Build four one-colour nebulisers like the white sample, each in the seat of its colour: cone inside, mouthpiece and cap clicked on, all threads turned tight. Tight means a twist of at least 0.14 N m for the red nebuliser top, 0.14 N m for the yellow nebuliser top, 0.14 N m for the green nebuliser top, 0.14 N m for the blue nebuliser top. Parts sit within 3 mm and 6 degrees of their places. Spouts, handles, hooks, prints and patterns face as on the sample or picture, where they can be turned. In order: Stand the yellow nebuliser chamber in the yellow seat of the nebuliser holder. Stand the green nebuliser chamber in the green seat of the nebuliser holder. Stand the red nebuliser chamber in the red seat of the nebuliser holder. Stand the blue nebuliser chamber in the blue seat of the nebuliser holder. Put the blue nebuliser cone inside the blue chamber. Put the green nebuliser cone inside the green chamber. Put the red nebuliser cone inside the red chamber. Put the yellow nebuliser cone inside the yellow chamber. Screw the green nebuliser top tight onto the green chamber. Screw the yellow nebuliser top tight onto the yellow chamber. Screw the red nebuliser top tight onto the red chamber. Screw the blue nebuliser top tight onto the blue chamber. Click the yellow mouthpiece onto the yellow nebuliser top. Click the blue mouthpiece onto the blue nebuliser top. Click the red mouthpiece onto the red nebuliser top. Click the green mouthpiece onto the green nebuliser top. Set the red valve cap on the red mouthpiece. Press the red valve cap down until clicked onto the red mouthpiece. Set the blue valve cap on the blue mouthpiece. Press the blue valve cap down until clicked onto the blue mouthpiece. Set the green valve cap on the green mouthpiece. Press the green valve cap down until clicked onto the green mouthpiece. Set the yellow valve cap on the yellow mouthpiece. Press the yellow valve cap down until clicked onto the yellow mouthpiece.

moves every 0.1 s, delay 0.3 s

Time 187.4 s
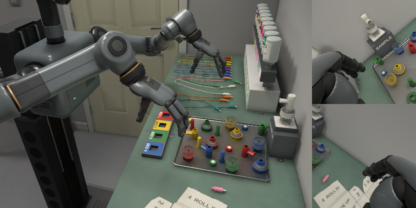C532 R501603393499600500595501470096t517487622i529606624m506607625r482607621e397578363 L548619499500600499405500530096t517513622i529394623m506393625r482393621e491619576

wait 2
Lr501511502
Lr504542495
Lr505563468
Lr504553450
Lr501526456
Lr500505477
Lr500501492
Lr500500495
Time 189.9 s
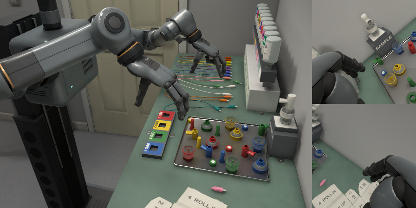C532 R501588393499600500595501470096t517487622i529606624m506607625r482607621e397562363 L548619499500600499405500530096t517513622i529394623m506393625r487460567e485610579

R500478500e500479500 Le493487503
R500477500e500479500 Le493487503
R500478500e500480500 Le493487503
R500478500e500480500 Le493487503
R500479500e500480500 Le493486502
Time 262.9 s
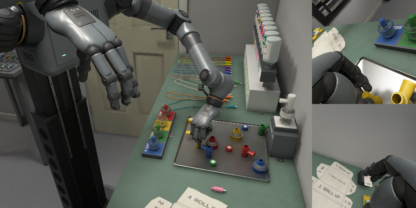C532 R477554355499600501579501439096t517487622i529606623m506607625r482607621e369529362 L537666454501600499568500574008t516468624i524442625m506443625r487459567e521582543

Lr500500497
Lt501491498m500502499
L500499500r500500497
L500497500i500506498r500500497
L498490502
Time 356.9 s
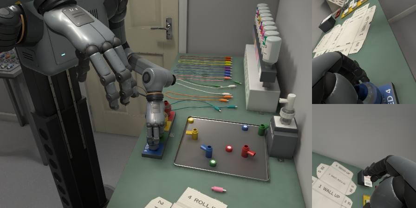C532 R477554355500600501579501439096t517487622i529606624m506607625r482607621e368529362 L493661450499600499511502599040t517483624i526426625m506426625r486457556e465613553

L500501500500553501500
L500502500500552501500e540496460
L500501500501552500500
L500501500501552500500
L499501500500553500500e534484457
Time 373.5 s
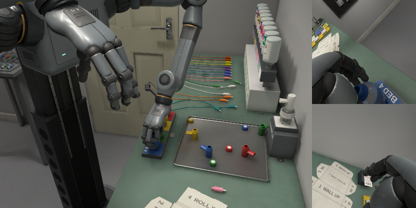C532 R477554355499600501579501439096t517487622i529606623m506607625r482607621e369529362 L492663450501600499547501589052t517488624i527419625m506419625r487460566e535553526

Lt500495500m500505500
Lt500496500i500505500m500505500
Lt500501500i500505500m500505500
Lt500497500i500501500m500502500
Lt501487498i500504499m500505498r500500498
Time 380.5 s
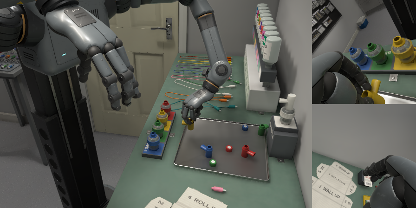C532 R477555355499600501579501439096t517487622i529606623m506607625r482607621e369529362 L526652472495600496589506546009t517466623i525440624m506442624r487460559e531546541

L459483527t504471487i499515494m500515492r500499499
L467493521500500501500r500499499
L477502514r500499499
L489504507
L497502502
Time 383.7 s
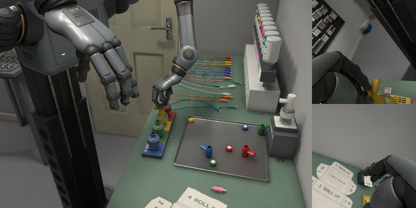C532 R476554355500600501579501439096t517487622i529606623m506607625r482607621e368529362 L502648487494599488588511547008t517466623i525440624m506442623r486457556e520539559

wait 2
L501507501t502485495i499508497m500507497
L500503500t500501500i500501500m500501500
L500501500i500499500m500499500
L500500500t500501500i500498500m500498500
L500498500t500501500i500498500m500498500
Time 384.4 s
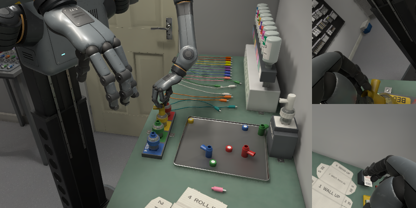C532 R476554355500600501579501439096t517487622i529606623m506607625r482607621e369529362 L502648487494599488588511547008t517466623i525440624m506442623r486457556e520539559

L500496498t500502500i500498500m500498500
L504492493500501501500t500506500i501494500m500493500r500501504
L511491486501502500500r500502506
L522498475502503500500t500504501i500497500m500495501r500502508
L530505466502504500500i500499500
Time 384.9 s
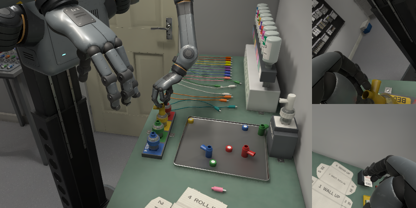C532 R477554355499600501579501439096t517487622i529606624m506607625r482607621e369529362 L502647486494599488588511547015t517470623i525437624m506439624r486457556e520539559

L533510462502504500500r500500504
L533512462501504499500e519517459
L531513463501504499500e516516457
L531513463501504499500r500500501
L531514464502504499500
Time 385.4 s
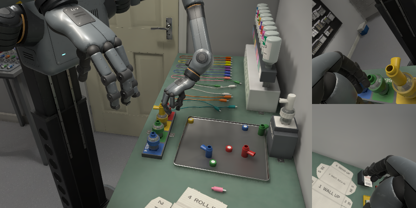C532 R477554355499600501579501439096t517487622i529606623m506607625r482607621e369529362 L517648471493599492591510541025t517475624i525432624m506433625r487460565e530546542

L531515464502504499500
L532516463501504499500
L531517465501504499500
L525515472501503499500
L517512481501502498500
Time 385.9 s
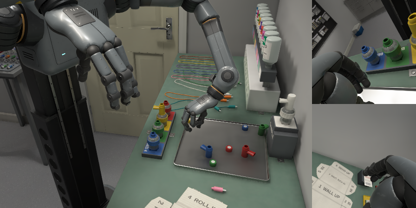C532 R477554355500600500579501439096t517487622i529606623m506607625r482607621e368529362 L534655451493600495594509534025t517474624i525432624m506433625r487459567e535558518

L508507492
L502502499
hold
hold
L501507500
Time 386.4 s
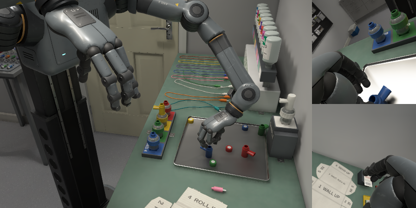C532 R477554355499600501579501439096t517487622i529606623m506607625r482607621e368529362 L544661440493600497595507530025t517474624i525432624m506433625r487459567e533566505

L501514500
L500513500
L500508500
L499504501
hold
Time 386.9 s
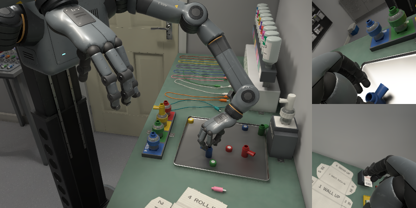C532 R477554355499600501579501439096t517487622i529606623m506607625r482607621e368529362 L544665441494600497595507530025t517474624i525432624m506433625r487459567e532569503

hold
hold
Lt500496500i500502500m500503500
Lt500494500i500504500m500505500
L500500500t500494500m500505500
Lt500495500i500504500m500505500
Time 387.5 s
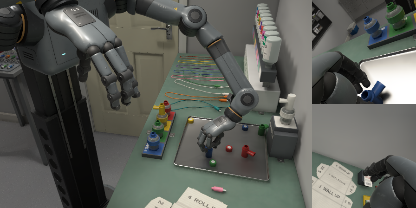C532 R477554355499600501579501439096t517487622i529606623m506607625r482607621e368529362 L544667441494600497595507530024t517474624i525433624m506433625r487459567e532570503

Lt500495500i500504500m500505500
Lt500497500i500504500m500503500
Lt500500499i500502500m500500499
Lt501487496i500504499m500506497r500500499
Lt503475490i499510496m500512494r500500497
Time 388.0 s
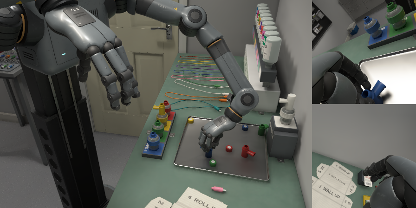C532 R477554355499600501579501439096t517487622i529606624m506607625r482607621e368529362 L544666441494600497595507530013t517468624i525438625m506439625r487459567e532570503

Lt503474490i499511496m500513494
Lt503478491i499510496r500500497
L500498500t503479492r500500497
L499494501
L494486502500496500500r500500497
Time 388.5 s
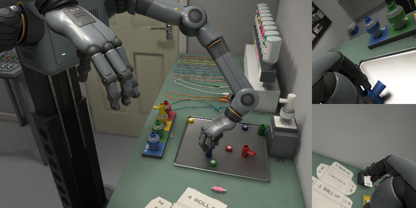C532 R477554355499600501579501439096t517487622i529606624m506607625r482607621e368529362 L544666441494600497595507530010t517465623i525439624m506438625r487459564e532570503

L485479503500491500500
L471475507500487500500r500500497
L459474510500485500500e507467540
L453475511499484500500t503478492i499511496m500515493r500499498e503469539
L450476511499483501500t504475490i499513495m500516492
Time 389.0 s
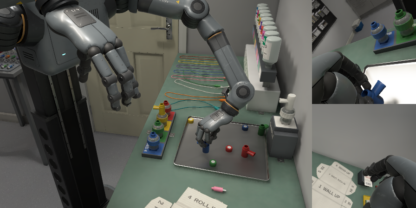C532 R477555355499600501579501439096t517487622i529606623m506607625r482607621e368529362 L540660441495600497592506539010t517465623i525439624m506438625r487459560e534564509

L449479510500483501500t504472488i499514495m500517491r500499499
L449481511500483501500t504471487i499515494m500518490r500499499
L449482511499484501500r500499499
L450486511499484501500
L460493508500487501500
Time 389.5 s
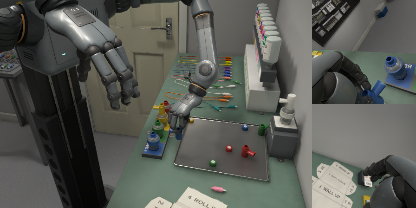C532 R477554355499600501579501439096t517487622i529606623m506607625r482607621e369529362 L511646447497600495573506568009t516465623i525439624m506438625r487458557e534546532

L472500506500491501500
L486502503500495501500
Lt505474489i499513495m500517491
Lt504477491i499511496m500516492
Lt504480493i499510497m500515493
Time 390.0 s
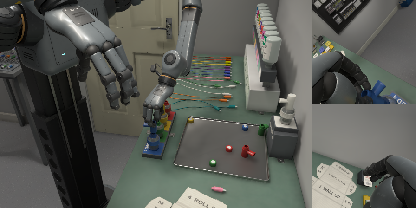C532 R476554355500600501579501439096t517487622i529606623m506607625r482607621e369529362 L492643450497600493557507582009t516464623i525439624m506438625r486457557e532541536

L500501500499500500500
L499503501495498499500
L500505503492495498500
L501506503494495498500
L501505502497498499500
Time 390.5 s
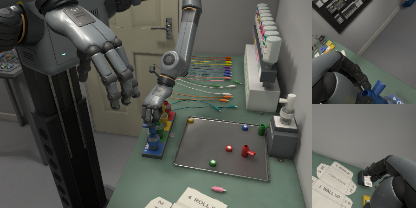C532 R477554355499600501579501439096t517487622i529606623m506607625r482607621e368529362 L492644450497599490556510583010t517465623i525439624m506439625r486457557e532544539

L500505500
L500506499
L500505499t503478491i499512496m500515492
L500504500t504475489i499513495m500517491
Lt504472487i499515494m500518490
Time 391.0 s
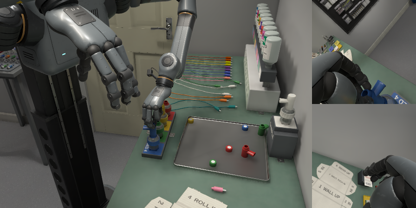C532 R477554355499600501579501439096t517487622i529606624m506607625r482607621e369529362 L493646451499599484552514584010t517465623i525439624m506439625r486457557e529549544

L500500500
Lm500519490
hold
hold
hold
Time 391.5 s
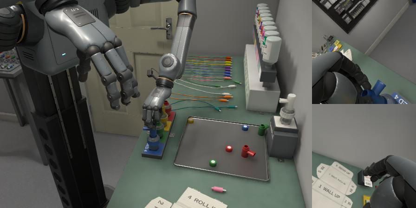C532 R477554355499600501579501439096t517487622i529606623m506607625r482607621e368529362 L493646451500599484552514584009t517464623i525439624m506439625r486457557e530549544

hold
L500503501t504474489m500518490
L500506501t503481493i499511496m500515492r500499499
L500508501t504479492i499512496m500516491
L499510501t504475490i499514495m500518490
L500511501t505472488i499515494m500519490
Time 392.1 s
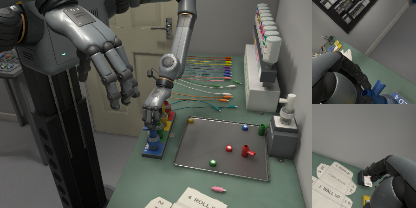C532 R477554355500600501579501439096t517487622i529606623m506607625r482607621e369529362 L493646451500599484552514584009t517464623i525439624m506439625r486457556e529550544

L501511500t504470487m500517492
L500510501501500500500
L500511501
L500512500
hold
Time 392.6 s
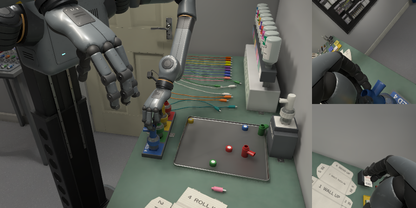C532 R476554355500600500579501439096t517487622i529606623m506607625r482607621e369529362 L493648451500599484552514584009t516464623i525439624m506438625r486456556e529551544

hold
L500508500t503478491i499511496m500513494
L500504500t501492498i500504499m500505498
L500502499t500501500i500499500m500499500
L500500500t500502500i500499500
L500499500t500502500i500499500m500498500
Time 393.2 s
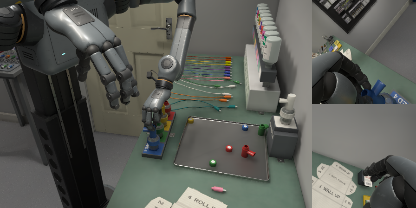C532 R476554355500600500579501439096t517487622i529606623m506607625r482607621e369529362 L493648451500599484552514584009t516464623i525438624m506438625r486456556e530551544

L501497500t500502500i500499500m500497500
L504490499500495500500t500507500i500495500m500494500r500501502
L510484498500488500500t500507500i501494500m500496499r500502506
L525488496501481501500i500496500r500502507
L539496493501476501500i500500501r500502507
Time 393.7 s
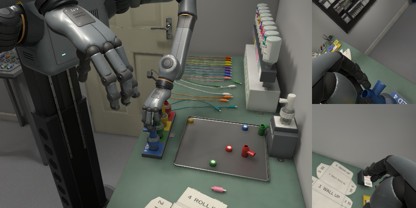C532 R477554355499600501579501439096t517487622i529606623m506607625r482607621e368529362 L493647451500599485552513584014t516467623i525436625m506436625r486456556e530550543

L549503492501473501500t501501501i500502500r500501505
L553507492501471501500
L554509491501470500500r500500502e503502493
L553511491501470501500e506501488
L553512490501470501500i500499500e506505484
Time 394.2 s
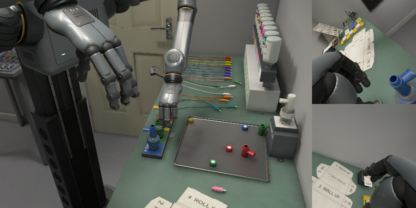C532 R476554355500600501579501439096t517487622i529606624m506607625r482607621e368529362 L509643448504599487518512598025t516474623i525432625m506432625r487459564e528545547

L552513490501470501500e507509483
L552513491501470501500e507509480
L553514491501470500500e507510477
L553515491500470500500e507512473
L552515491500470501500
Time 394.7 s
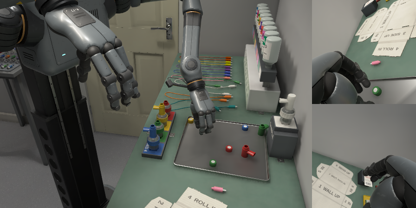C532 R477554355499600501579501439096t517487622i529606623m506607625r482607621e369529362 L541650444506599492457510590025t517474624i525432625m506432625r487459566e532548538

L548515491500472501500
L541514492500475500500
L531513494500481500500
L521510496500487500500
L510506498500493499500
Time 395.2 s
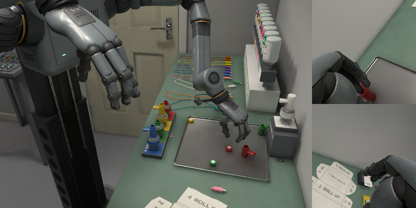C532 R477554355499600501579501439096t517487622i529606623m506607625r482607621e369529362 L569658441506600496416507554025t517474624i525432625m506432625r487459566e535555524

hold
hold
L500500500500500500500
hold
hold
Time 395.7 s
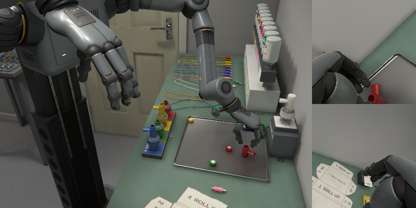C532 R477554355499600501579501439096t517487622i529606623m506607625r482607621e369529362 L577661440507600497408508539025t517474624i525432625m506432625r487459566e535558520

L500507499
L500512499
L499512500
L500508500e499504496
hold
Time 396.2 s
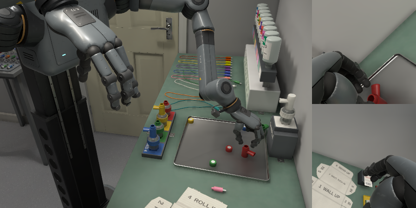C532 R477554355499600501579501439096t517487622i529606623m506607625r482607621e369529362 L577663439507600497408507539025t517474624i525432625m506432625r487459566e535561519

hold
hold
L499500500
Lt500496500i500503500m500503500
Lt500494500i500505500m500505500
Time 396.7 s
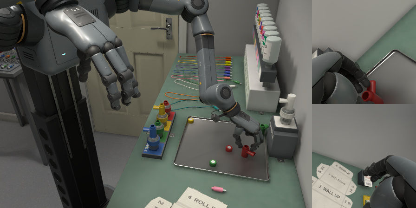C532 R477554355499600501579501439096t517487622i529606623m506607625r482607621e369529362 L577666439507600497408507539025t517474624i525432625m506432625r487459566e535562518

Lm500505500
Lt500495500i500505500m500505500
Lt500495500i500505500m500505500
Lt500497500i500505500m500505500
Lt500494498i500503499m500503499
Lt502481493i499507497m500508496r500500498
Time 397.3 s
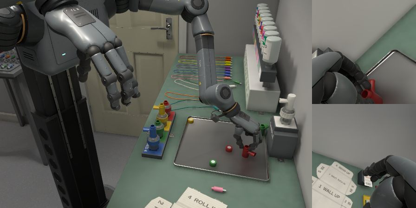C532 R477554355499600501579501439096t517487622i529606623m506607625r482607621e369529362 L577666439507600497408507539014t517468624i525438625m506438625r487459566e535562518

Lt503470487i499512495m500513493r500500497
Lt504468486i499515494m500515492
Li499516494m500517491r500500497
L500498500m500518491r500500497
L499495501t505471487
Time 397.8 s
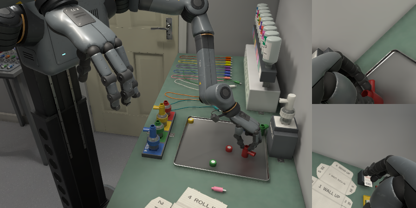C532 R477554355499600501579501439096t517487622i529606623m506607625r482607621e369529362 L577666439507600497408508539009t517465623i525439624m506438625r487459564e535562518

L497489503500506500500r500500497
L493485507500514500500
L485484516499522500500
L477484525499528500500r500499498
L471485531500533500500
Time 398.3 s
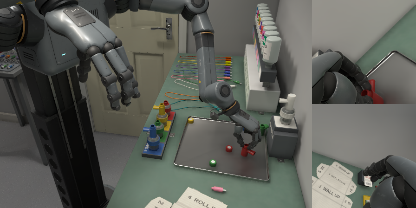C532 R477555355499600501579501439096t517487622i529606623m506607625r482607621e368529362 L576664440507600497410507542009t516464623i525439624m506438625r487459561e535560520

L467486533500535501500
L465488533500536501500m500518490r500499499
L465489534500537501500
L466489536500537501500
L468489536500536501500
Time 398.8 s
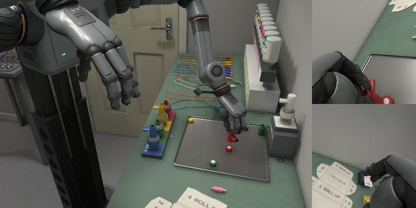C532 R477554355499600501579501439096t517487622i529606623m506607625r482607621e369529362 L563655452505600494444508582009t516464623i525439624m506438625r487458558e530552542

L467489535500536501500
L467489533500536501500
L466490533500536501500
L466491533500537500500
L466491534500537500500
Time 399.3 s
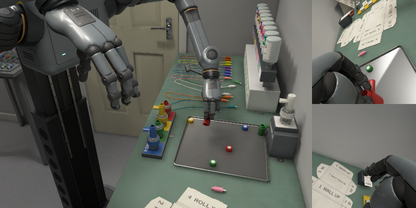C532 R477554355499600501579501439096t517487622i529606624m506607625r482607621e369529362 L544649471501600492509508599009t516464623i525439624m506438625r487458557e519550561

L466491534501536501500
L466492534501536501500
L466493534501536501500
L468495531501533501500
L472498527501530501500
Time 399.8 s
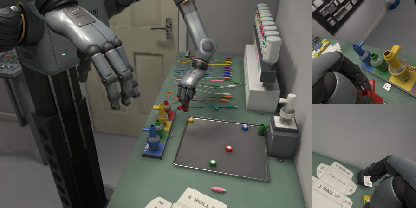C532 R477554355499600501579501439096t517487622i529606623m506607625r482607621e369529362 L523644490497600494574507567009t516464623i525439624m506438625r486458557e514541566

L479501521500524501500
L486504515500517501500
L492504508501509500500t506472487m500519489r500499499
hold
hold
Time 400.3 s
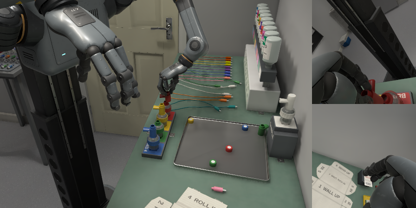C532 R477554355499600501579501439096t517487622i529606623m506607625r482607621e369529362 L508643504494600497598506519009t516464623i525439624m506438625r486458557e513539567

hold
L501501500499501502500
L503503501496504505500
L504504501495505506500
L502505501497503503500
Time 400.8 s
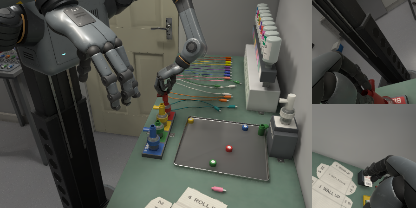C532 R477554355499600501579501439096t517487622i529606623m506607625r482607621e369529362 L506644505494600498599506514009t518464623i525439625m506438625r486457556e513540566

L500506500
L500506500
L500505500
hold
Lt503473488
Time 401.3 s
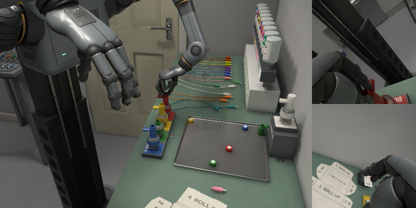C532 R477554355499600501579501439096t517487622i529606623m506607625r482607621e369529362 L507646505488599493599513508009t518464623i525439625m506438625r486457556e515543565

hold
hold
L500505500500501500500
L500507500500502500500
L500508500500502500500
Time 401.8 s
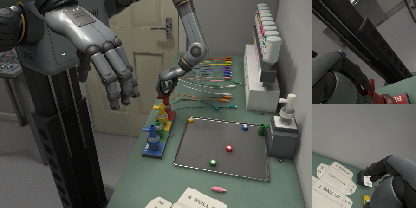C532 R477554355499600501579501439096t517487622i529606623m506607625r482607621e368529362 L507647505488599493599513508009t518464623i525439625m506438625r486457556e515544565

L500510501500502500500
L500511501t503471486m500516492
L500511501
L500510501
L500510501
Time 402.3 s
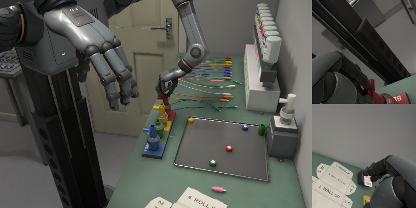C532 R476554355500600501579501439096t517487622i529606623m506607625r482607621e368529362 L507648505488599493599513505009t518464623i525439625m506438625r486457556e515545565

L500511501
hold
hold
L500507500t501485495i499509498m500509497
L500503500t500501500i500501500m500501500
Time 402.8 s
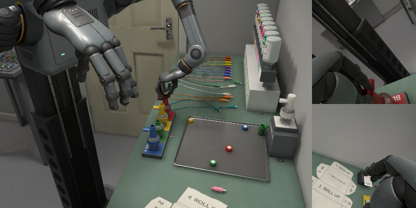C532 R476554355500600501579501439096t517487622i529606624m506607625r482607621e368529362 L507648505487599493599513505008t517463622i525438625m506437625r486457556e516546565

L500501500i500499500m500499500
L500500500t500502500i500499500m500498500
L499498499t500502500i500498500m500497500
L499496499500499500500t500502500i500498500m500497500
L500492500500493500500t500507500i500495499m500496499r500502504
L503488499501486500500t500507500i500497499m500498499r500501505
